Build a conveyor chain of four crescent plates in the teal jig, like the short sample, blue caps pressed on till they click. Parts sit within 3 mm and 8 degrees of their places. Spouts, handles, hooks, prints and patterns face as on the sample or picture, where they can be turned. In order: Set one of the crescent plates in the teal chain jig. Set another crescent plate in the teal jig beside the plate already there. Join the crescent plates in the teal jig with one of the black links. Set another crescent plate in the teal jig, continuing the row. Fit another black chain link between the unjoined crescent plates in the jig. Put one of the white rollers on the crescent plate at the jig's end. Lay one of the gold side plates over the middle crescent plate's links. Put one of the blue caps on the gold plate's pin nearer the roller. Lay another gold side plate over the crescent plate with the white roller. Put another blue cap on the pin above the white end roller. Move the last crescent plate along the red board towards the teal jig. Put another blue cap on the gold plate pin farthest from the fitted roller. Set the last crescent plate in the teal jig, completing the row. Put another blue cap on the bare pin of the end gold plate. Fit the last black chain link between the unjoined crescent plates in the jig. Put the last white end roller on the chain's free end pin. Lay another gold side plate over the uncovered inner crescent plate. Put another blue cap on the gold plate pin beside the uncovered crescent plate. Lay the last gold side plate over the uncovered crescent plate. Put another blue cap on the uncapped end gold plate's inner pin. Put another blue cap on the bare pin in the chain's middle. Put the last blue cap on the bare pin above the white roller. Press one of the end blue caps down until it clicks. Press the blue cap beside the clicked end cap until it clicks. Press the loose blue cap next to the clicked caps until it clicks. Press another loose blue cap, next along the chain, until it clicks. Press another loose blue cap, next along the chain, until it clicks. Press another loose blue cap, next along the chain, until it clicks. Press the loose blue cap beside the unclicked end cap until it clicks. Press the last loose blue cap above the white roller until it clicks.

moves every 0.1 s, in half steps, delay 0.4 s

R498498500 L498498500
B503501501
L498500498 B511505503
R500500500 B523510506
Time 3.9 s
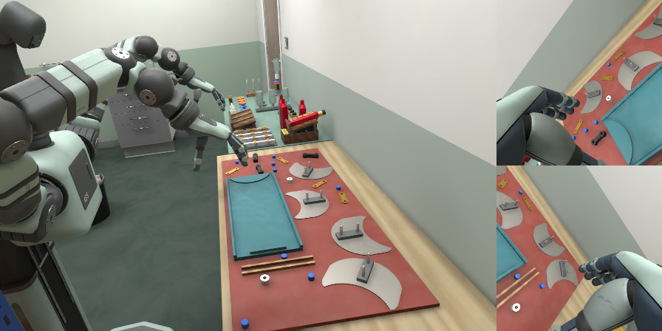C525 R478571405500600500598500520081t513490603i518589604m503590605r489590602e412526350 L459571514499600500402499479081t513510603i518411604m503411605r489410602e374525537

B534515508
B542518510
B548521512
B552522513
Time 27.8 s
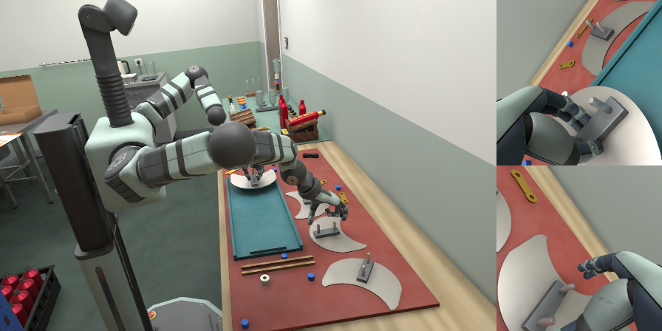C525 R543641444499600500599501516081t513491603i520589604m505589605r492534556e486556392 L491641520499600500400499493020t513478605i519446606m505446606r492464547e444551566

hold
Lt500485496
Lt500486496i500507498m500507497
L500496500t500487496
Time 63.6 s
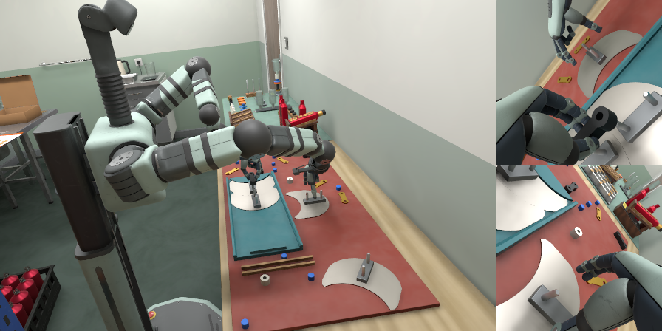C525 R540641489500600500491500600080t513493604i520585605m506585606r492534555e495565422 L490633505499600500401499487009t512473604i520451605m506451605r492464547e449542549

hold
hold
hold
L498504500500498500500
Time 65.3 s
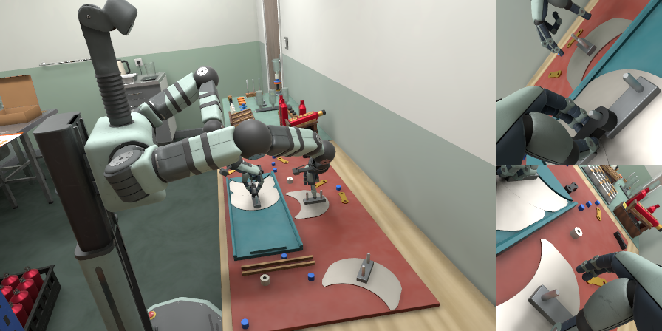C525 R540641489500600500491500600080t513493604i520585605m506585606r492534555e495565422 L490646505504600500401503487009t512473604i520451605m506451605r492464547e456550546

R496516499t500511500i500490500m500489500 Lt500501500i500499500m500499500
R496530499t500511500i500489500m500489500 Li500498500m500499500
R498538500t500511500i500489500m500489500 L498498500t500505500i500494500m500494500
R498536500t500510500i500489500m500489500 L498492500t500508500i500490500m500490500r500501504
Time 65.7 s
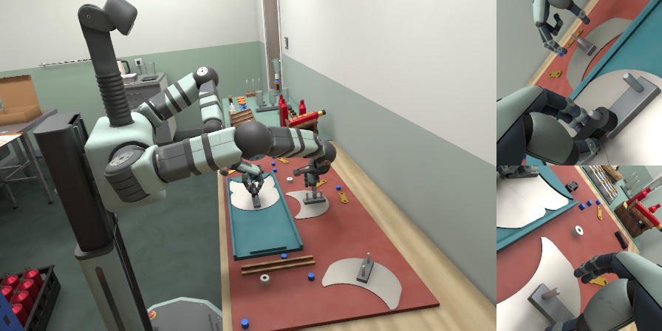C525 R541643489500600500490500600062t513502605i520575605m505578605r492534555e495566423 L490645505503600500401503487013t512475604i520450606m506449605r492464547e455550546

R498526500t500510500i500490500m500489500 L498472502t501509500i500490500m500490500r500502505
R498514500t500510500i500495500m500495500 L498452511t501505501i500494500r500502506e476478523
Rt500504500i500496500m500495500 L502446538500498500500r500501504
Rt500506498i499496499m500497499 L504454571500498502500r500501503
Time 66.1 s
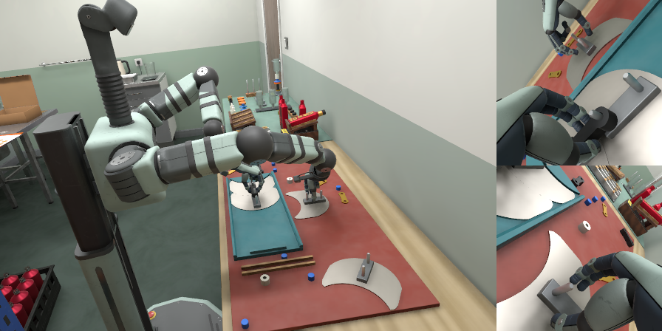C525 R541649489500600500490500600036t513515605i520562605m505564605r492534555e496570424 L490645505503600500401503487019t512477604i520446605m506446605r492464547e455550547

R496502501t502520493i498488496m499490496r500501498 L509478596498498502500
Rt504533484i497482493m499484492r500500497 L509502604498498502500
Rt504534484i498482493 L509512608500496502500
Rt505535483i498481492m499483492r500500498 L509514608
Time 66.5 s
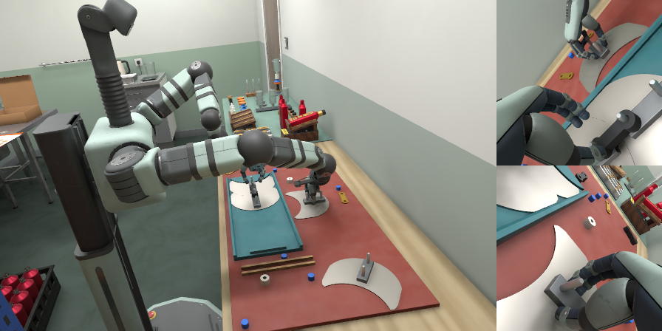C525 R541652489500600500490500600022t513521605i520556606m505557606r492534555e496572425 L491636511503600500401503486034t513484605i520438606m506438605r492466554e450546552

Rt504534484r500500498 L509514608500498502500e431542573
Rt504532485i496482493m500484493r500500498 L509514606500498502500e436542560
Rt504530487i496484494m501486494r500500498 L509524598502496502500e453540542
R498496498t503527489i498485495m500488495r500500498 L507536586
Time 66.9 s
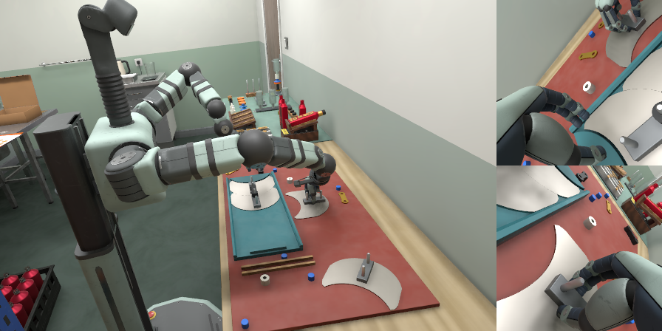C525 R541652489500600500490500600019t513523604i520555605m505555604r492534552e496572425 L493637533501600499401501484034t513484605i520438606m506437605r492467555e437548572

R495478497t503525491i499486496m499489496r500501498 L505542554500498502500
R493458495500504500500t503523491r500501498 L501538524
R482440489500524498500t502522492i498487496m499489496e495458456 L499520504
R468434482500546498500t502520493i499488496m499490496r500501499e490450431 L496504499
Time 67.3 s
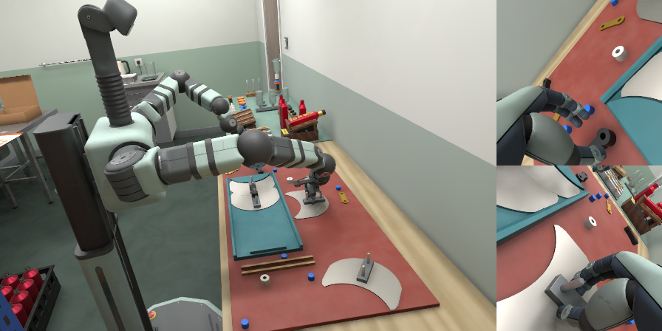C525 R541652489500600500490500600019t513523604i519555605m506555605r492534550e496572425 L495641555500600500402500482034t513484605i520438606m506437605r492467555e423557585

R452448475500556498500t502518494i499489496m499491496r500501499e487458425
R443470471500556500500t502516495m500492497e485468434
R439486469500556500500i498490497e485476446
R439492471500556500500t502518495e486480460
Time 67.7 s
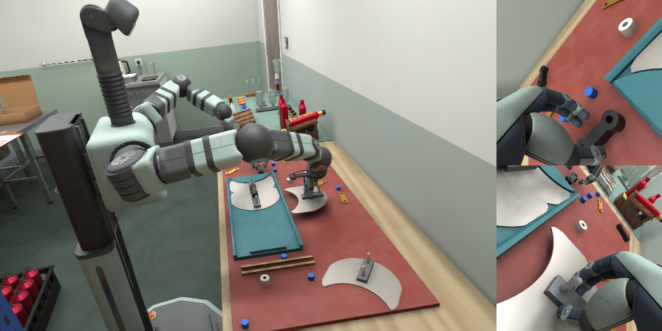C525 R538645488500600499502501600020t512523604i520555606m505555605r492535548e495567420 L496648560499600499402499481034t513484605i520438606m506437605r492467555e421562587

R437494472500558500500t503520493i498489496m500491496
R435494470500558500500t503522493i498488496m499490496
R437494472500556500500 L498498498
R437494472500558500500t503523492i498487496
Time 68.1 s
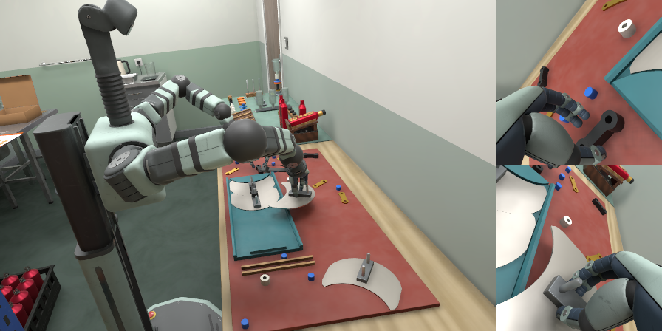C525 R526640482500600499543501590020t512522604i520555605m505555605r492536547e492559405 L496648560499600500402499481034t513484605i520438606m506437605r492467555e421562587

R437494472500558500500m500490496
R435496472500558500500t502523492
R438500474500558502500
R440506473500556502500t502522492m500491496
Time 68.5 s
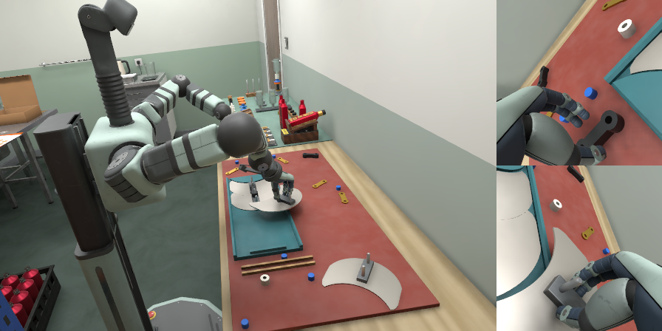C525 R513639476499600500576501565020t513522604i519555605m505555605r492536547e489554402 L496648560499600500402499481034t513484605i520438606m506437605r492467555e421562587

R455516478500544500500
R473522485500530498500t502521493i499488496e484494583
R486516491500516500500t502520493e486498552
Re493498516
